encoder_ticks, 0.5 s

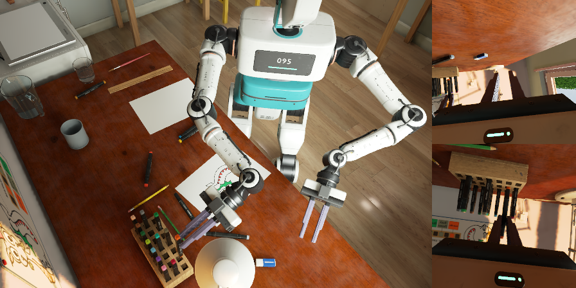R joints 79 7 -75 47 5 -88 -93, 760 -261 171, 62 -69 -37, 74 67 0, 14. L joints 72 41 -88 101 10 -44 -104, 676 110 103, 88 -28 -38, 30 95 1, 27. Torso joints 242. Base. Camera 1115 -142 1133, -59 -5 -81, -11 99 2
2947,2123,1191,2588,2105,1043,989,14,2871,2518,1046,3198,2161,1547,865,27,242,0,0,2048

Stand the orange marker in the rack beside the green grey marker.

2918,2110,1182,2543,2089,1085,1017,0,2871,2518,1046,3198,2161,1547,865,27,242,0,0,2048
